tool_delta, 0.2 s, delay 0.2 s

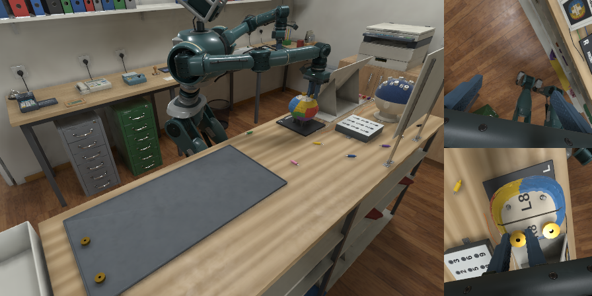R 433 476 1160, 0 100 -1, -58 0 81, 23. L 319 358 1524, 0 100 0, -12 0 -99, 110. Base. Camera 642, -1 56 83, 100 2 0

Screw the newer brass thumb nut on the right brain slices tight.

R499501500500500437515 L500500500 B500500500
